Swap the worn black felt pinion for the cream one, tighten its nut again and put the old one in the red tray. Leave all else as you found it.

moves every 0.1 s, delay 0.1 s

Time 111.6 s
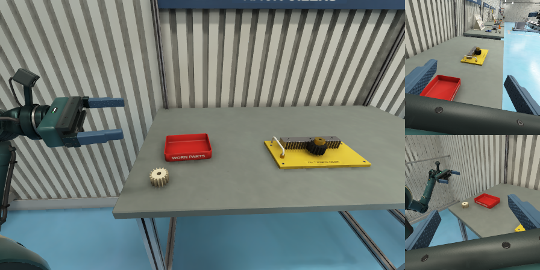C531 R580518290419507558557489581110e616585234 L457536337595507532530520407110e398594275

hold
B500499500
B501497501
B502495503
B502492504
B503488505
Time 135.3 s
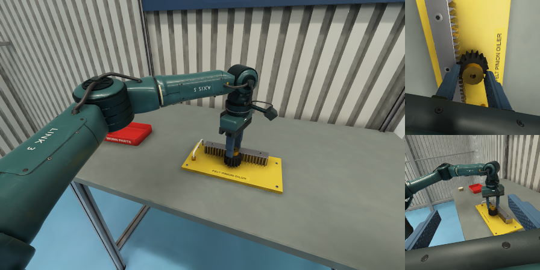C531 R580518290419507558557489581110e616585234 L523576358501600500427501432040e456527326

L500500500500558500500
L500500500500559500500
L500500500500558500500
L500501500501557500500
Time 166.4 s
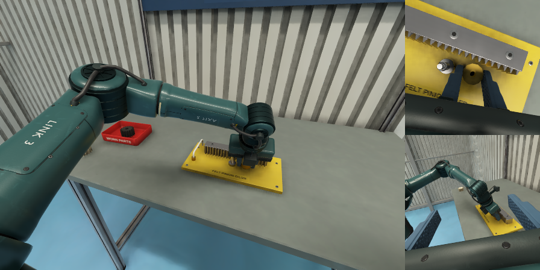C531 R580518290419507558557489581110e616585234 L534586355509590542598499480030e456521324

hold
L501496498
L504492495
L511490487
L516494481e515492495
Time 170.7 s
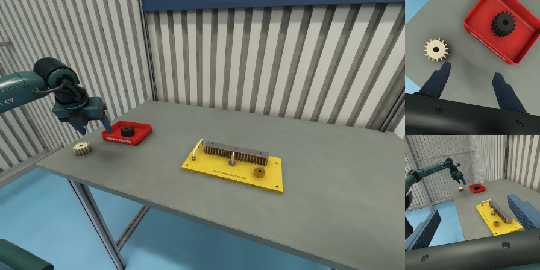C531 R580518290419507558557489581110e616585234 L407568374492590542598499521068e379535285

L456515510501498500500
L469513507
L480510504
L492505502
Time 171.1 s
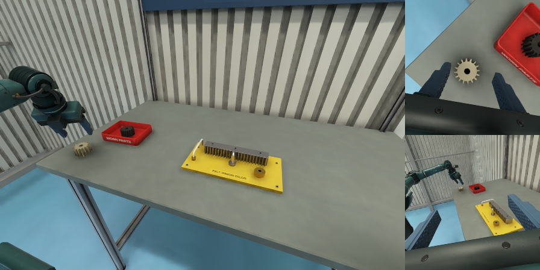C531 R580518290419507558557489581110e616585234 L392573377491590543597499523068e378537283

L498502501
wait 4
L501500500
hold
hold
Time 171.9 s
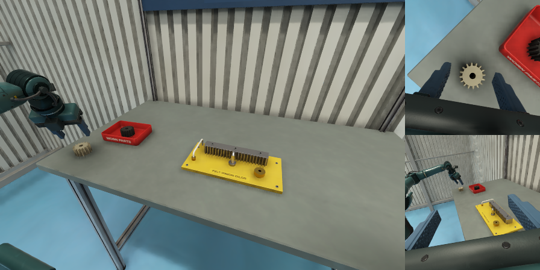C531 R580518290419507558557489581110e616585234 L390574378491590543597499523068e378537283

hold
L501504499500498500496
L502509498500497500500
L503516497499496500500
L503521497500495500500
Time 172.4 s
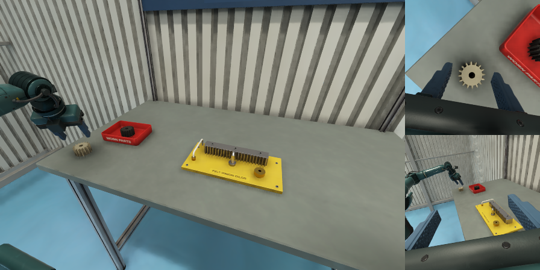C531 R580518290419507558557489581110e616585234 L391576377490590543597499525064e378538283

L503524498
L501523499500498500500
L500518500
L500513500
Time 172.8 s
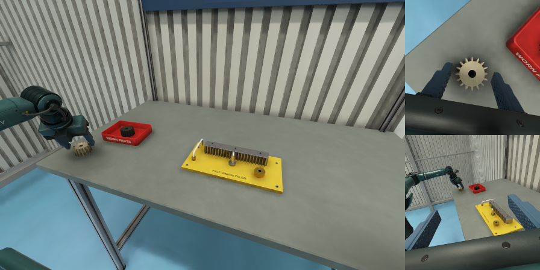C531 R580518290419507558557489581110e616585234 L391585376488590542595499530064e377539282

L500506500
L500502500
hold
L500500500500500500485
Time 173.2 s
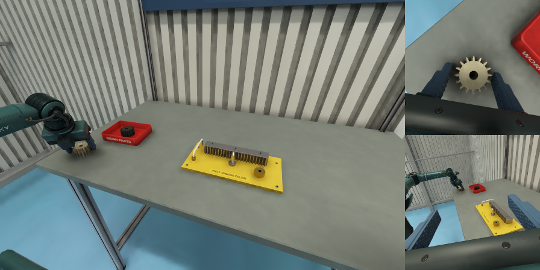C531 R580518290419507558557489581110e616585234 L391589376487590542595499531064e377539282

hold
hold
hold
hold
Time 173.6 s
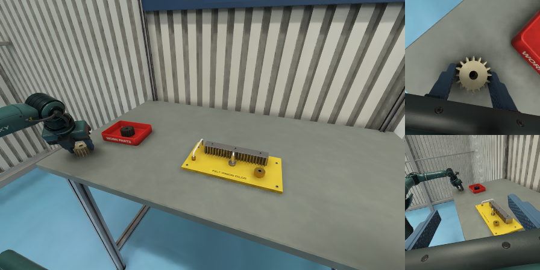C531 R580518290419507558557489581110e616585234 L391589376487590542595499530051e377539282

hold
L500494500
L500486500
L501472500
L503461500500501500500
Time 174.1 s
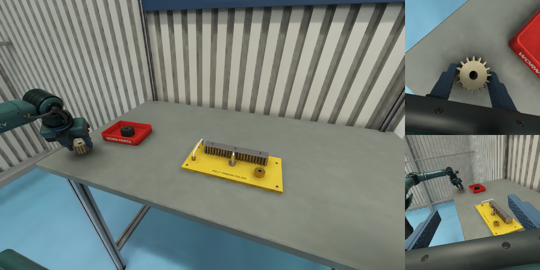C531 R580518290419507558557489581110e616585234 L391585376488590542595499531050e377539282

L513457499500503500500
L526460497500505500500
L541474494500507500500
L550489493500509500500
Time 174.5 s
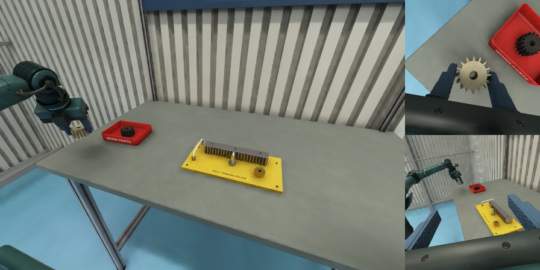C531 R580518290419507558557489581110e616585234 L399568376490590543597499525050e378537284

L555499492500510500500
L555501492500511500500
L556500492500511500500e511489516
L555500492500511500500e512488517
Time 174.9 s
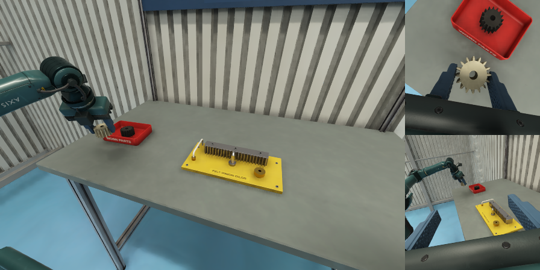C531 R580518290419507558557489581110e616585234 L421567372496590544599499511050e381534289

L556500492500511500500e514487518
L555501492499510500500
L555500492500510499500
L556500492500511499500
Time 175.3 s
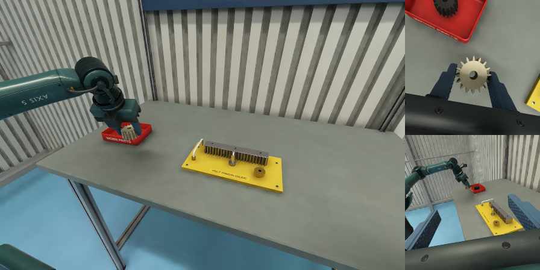C531 R580518290419507558557489581110e616585234 L445567369502590544600500496050e387529296

L555501491500511500500
L555500492500510500500
L555500492500510499500e529487522
L556500492500511499500e531486521
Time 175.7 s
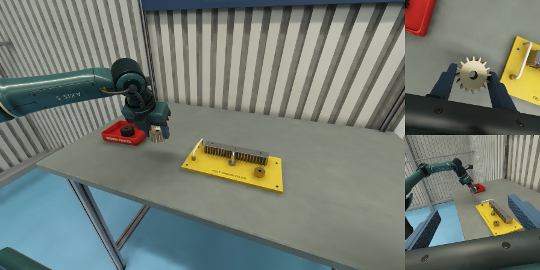C531 R580518290419507558557489581110e616585234 L468567366509590543598500481050e397525306

L555500492500511500500
L556501491500511500500
L556500491500510500500
L555500491500510499500
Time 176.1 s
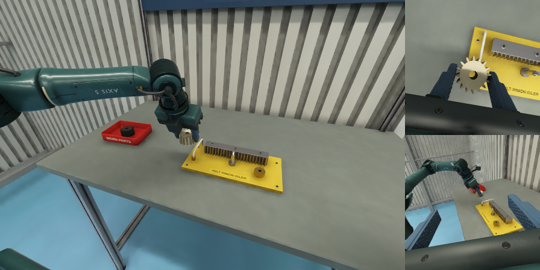C531 R580518290419507558557489581110e616585234 L494567362516590541594500465050e415519317

L554500492500511499500e540493514
L553502492500510499500
L547504493501508500500
L537508494500505500500
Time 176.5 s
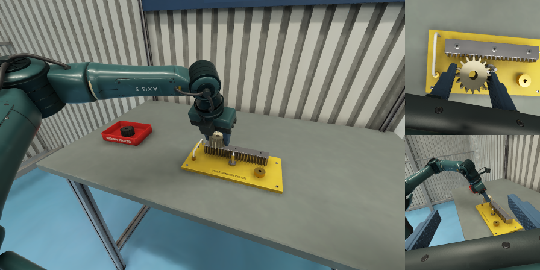C531 R580518290419507558557489581110e616585234 L514567359521590538588499453050e428517321

L526509496
L517508497
L508504499
hold
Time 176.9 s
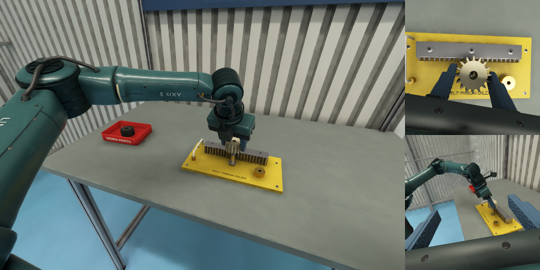C531 R580518290419507558557489581110e616585234 L524571358522590538587499451050e439519324

hold
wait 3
L499500499
hold
hold
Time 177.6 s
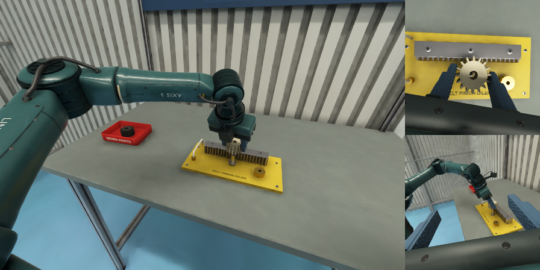C531 R580518290419507558557489581110e616585234 L524571358522590538587499451050e438519324

hold
L499504500
L499508500500501500500
L499512500
L500513500
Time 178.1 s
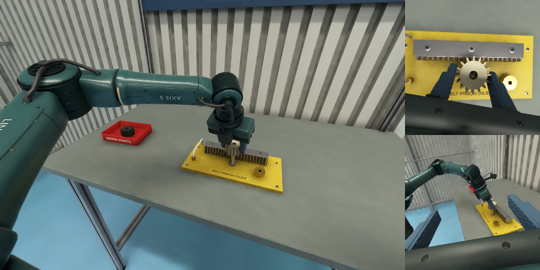C531 R580518290419507558557489581110e616585234 L523574358522590538587499450050e438520324

L500514500
L500514500
L499517500
L499515500
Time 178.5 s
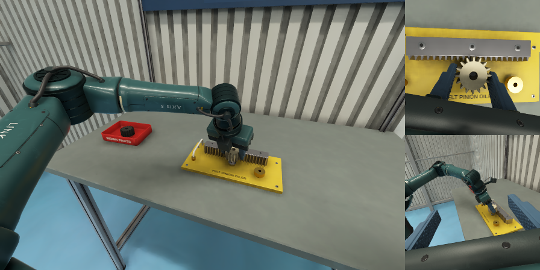C531 R580518290419507558557489581110e616585234 L523579358523590538587499450050e438522325

L499513500
L499511500
L499507500
hold
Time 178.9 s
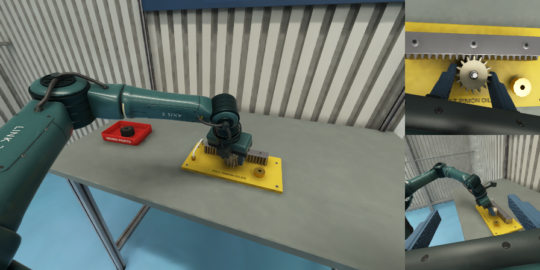C531 R580518290419507558557489581110e616585234 L523584358523590538587499450050e438525325

hold
L499501500500500500511
hold
hold
hold
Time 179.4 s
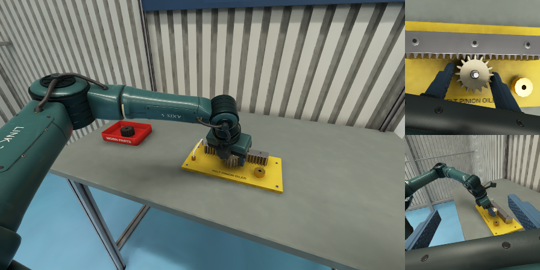C531 R580518290419507558557489581110e616585234 L523584358523590538587499450062e438525325

L501496500
L500491500
L500481500e500487497
L500471500
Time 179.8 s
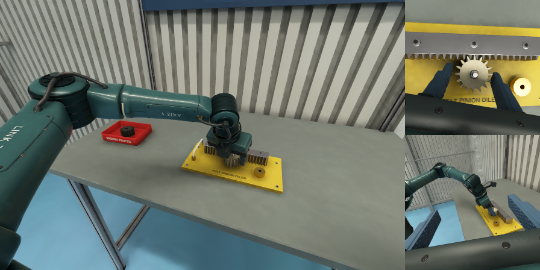C531 R580518290419507558557489581110e616585234 L523582358523590538587499450062e438524325

L504469497497494501484
L511477493491485502500
L517488489487478502500
L520498485485474502500
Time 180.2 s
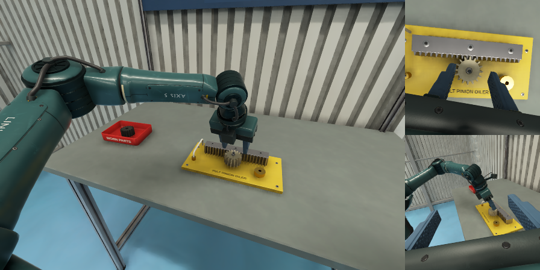C531 R580518290419507558557489581110e616585234 L525571357518592535591497459049e442518324

L521504484485472502500
L522505484484472502500
L522505484484473502500
L520504485486475502500
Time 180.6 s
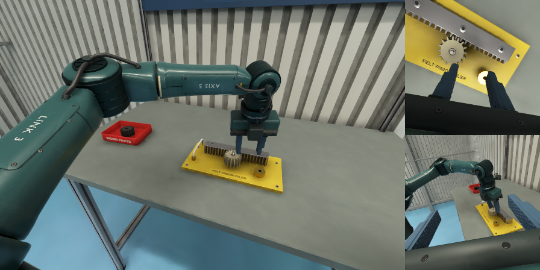C531 R580518290419507558557489581110e616585234 L534571350506598518600495497046e458518323

L516504487489479502500
L511503492492486501500
L506501496495493500500
L502500498498497500500
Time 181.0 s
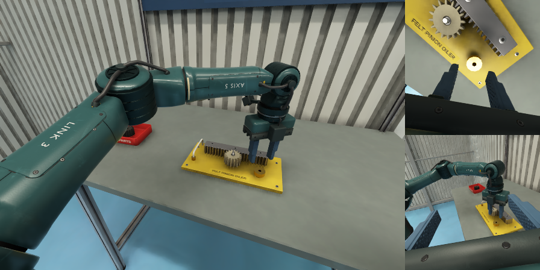C531 R580518290419507558557489581110e616585234 L541573345501600500596499529046e470521322

L501500499
hold
hold
L500504501501500500497
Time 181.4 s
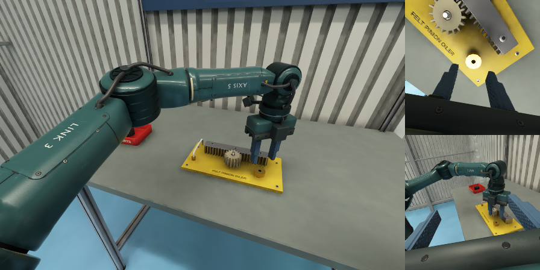C531 R580518290419507558557489581110e616585234 L541573345501600499595500530046e471521322

L500509500501499500500
L500516500
L500521500500498499500
L500522501
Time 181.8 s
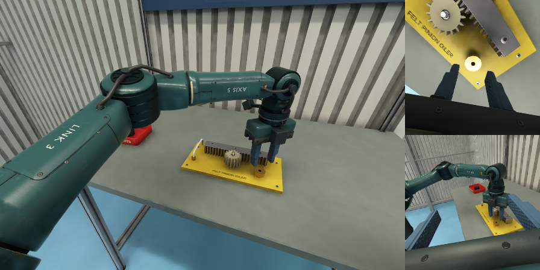C531 R580518290419507558557489581110e616585234 L542576345501600500595499531043e470522322

L500521500
L500516500
L500512500
hold
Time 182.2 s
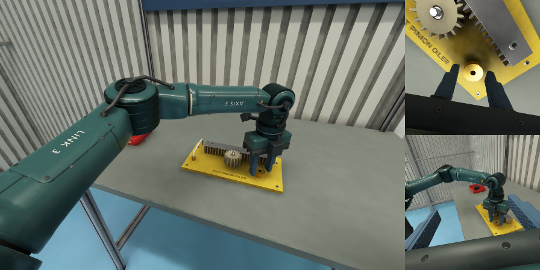C531 R580518290419507558557489581110e616585234 L542585345501600500595499532043e470526323

L500502500
hold
L500500500500500500460
L500500500500500500460
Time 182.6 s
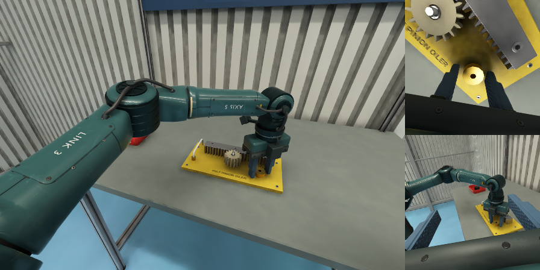C531 R580518290419507558557489581110e616585234 L542586345501600500595498532043e470527323

L500500500500500500461
hold
hold
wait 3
L500494500500497500500
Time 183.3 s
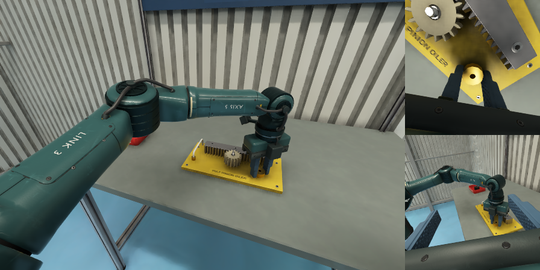C531 R580518290419507558557489581110e616585234 L542586345501600500595498532030e470527323

L500487500500493500500
L500474500500487500500
L499466501500481500500
L494466505500475500500
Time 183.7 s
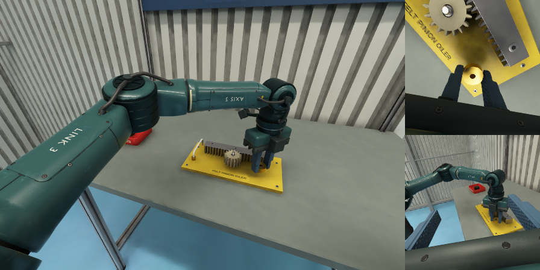C531 R580518290419507558557489581110e616585234 L541577345502600501588498548030e469522322

L487476509500471501500
L481488514500469501500
L477496517500469500500
L476499517499469500500
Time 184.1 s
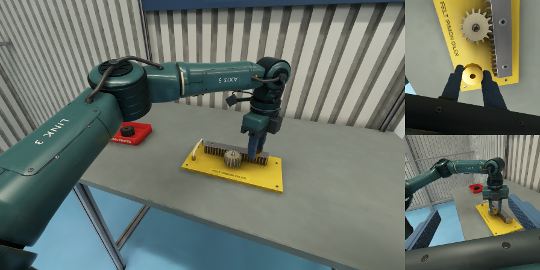C531 R580518290419507558557489581110e616585234 L534571350501600501559499581030e464518322

L476500517499469500500
L478500515500471500500
L481501513501475500500
L487503509500483500500
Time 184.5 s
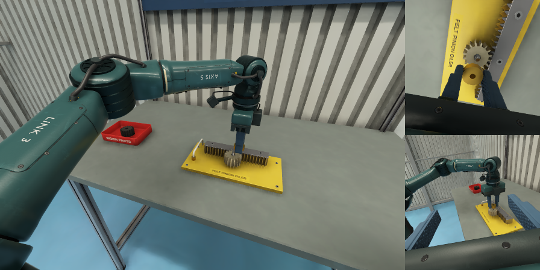C531 R580518290419507558557489581110e616585234 L526571356502600500526499597030e459518323

L493506506500490500500
hold
hold
hold
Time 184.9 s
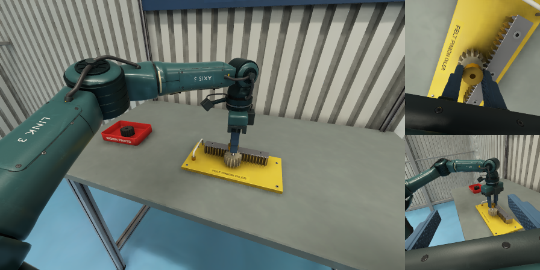C531 R580518290419507558557489581110e616585234 L523573358501600501513499599030e456519324

hold
L500500500
L500501499
L501504499
L501507499
L501508499
L500506500
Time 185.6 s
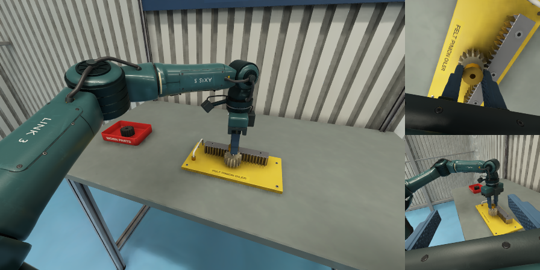C531 R580518290419507558557489581110e616585234 L524575358501600501513499599030e456519324

L500503500
hold
hold
L499501500500517500500e500498500
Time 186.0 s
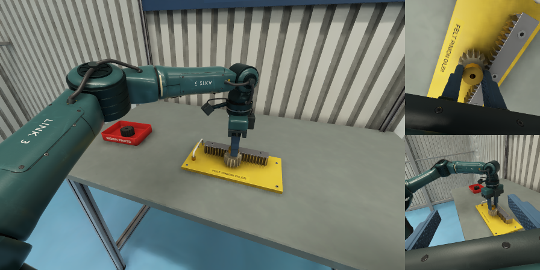C531 R580518290419507558557489581110e616585234 L524576358502600501513499599030e456520324

L499501500500536500500
L499501500500550500500
L499501500500555500500
L499501500500558500500
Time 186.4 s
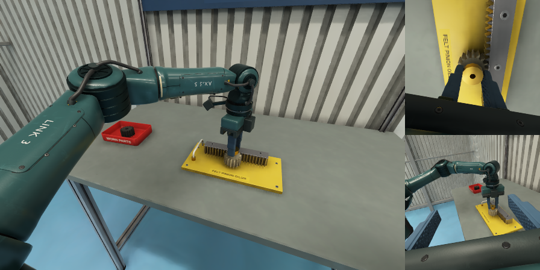C531 R580518290419507558557489581110e616585234 L524576358502600500561499579030e456520325

L500501500500559500500
L500501501500558500500
L500501501500558500500
L500501501501558500500
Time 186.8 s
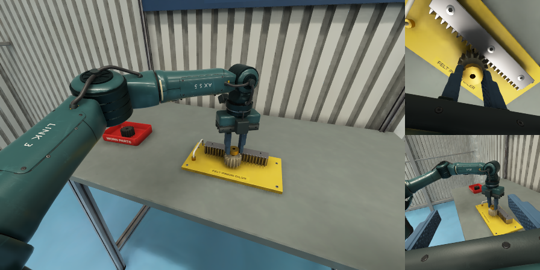C531 R580518290419507558557489581110e616585234 L524576358501600500600499508030e456523325

L500501501501558500500
L500501501500558500500
L501501501500558500500
L501501501500558500500
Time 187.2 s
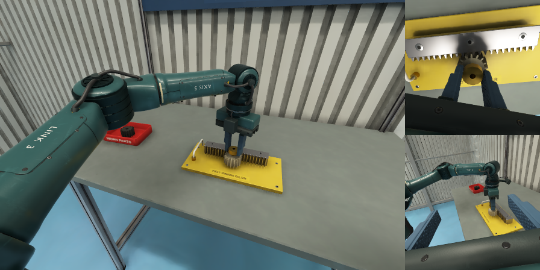C531 R580518290419507558557489581110e616585234 L523576358501600500566500424030e456525326

L501501500500559499500
L501501500500559499500
L501501500500559500500
L501501500500558500500e501501500
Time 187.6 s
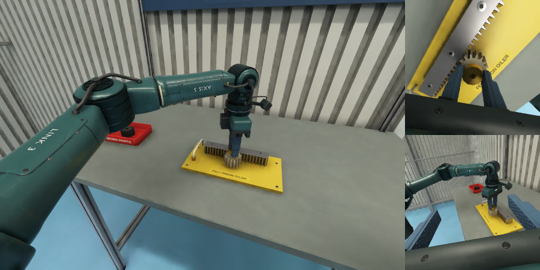C531 R580518290419507558557489581110e616585234 L523576358501600501488501401030e456527326

L501501500500558499500
L501501499500558499500
L501501499500559500500
L501501499500559500500
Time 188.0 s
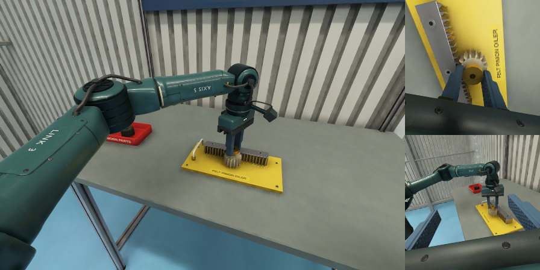C531 R580518290419507558557489581110e616585234 L523576358501600501424501435030e455527326

L501501499500558500500
L501501499500558500500
L501501499500557500500
L501501499500553500500
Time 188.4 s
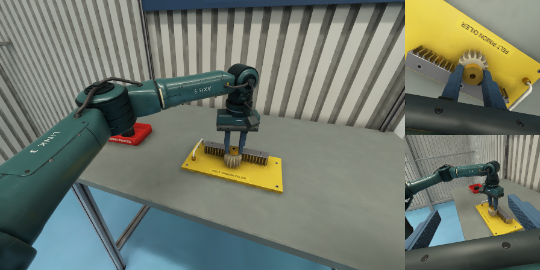C531 R580518290419507558557489581110e616585234 L523576358501600501401501512030e456529326

L500501499500545500500
L500501499500527500500
L500501499500511500500
hold
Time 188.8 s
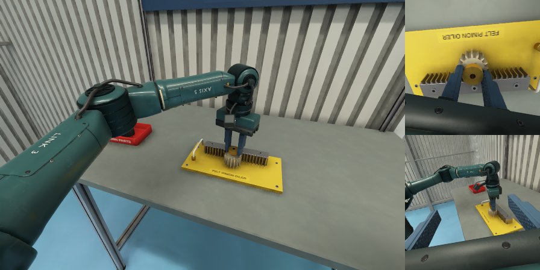C531 R580518290419507558557489581110e616585234 L523576358501600501420500560030e456530326

hold
L500500500
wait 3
L500500499500496500510
L500501499500490500500
L500501499500478500500
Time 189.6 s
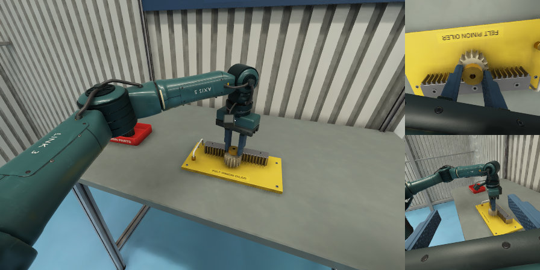C531 R580518290419507558557489581110e616585234 L524576358501600501418500558040e456530326

L500500500500466500500
L500500500500454499500
L500500500500446499500
L500500500500442500500
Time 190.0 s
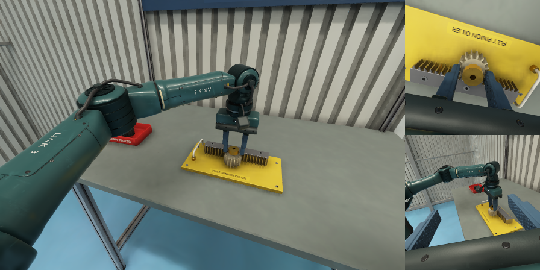C531 R580518290419507558557489581110e616585234 L524576358501600501402501518040e456529326

L500499501500442500500
L500500500500442500500
L500500500499442500500
L500500500499442500500
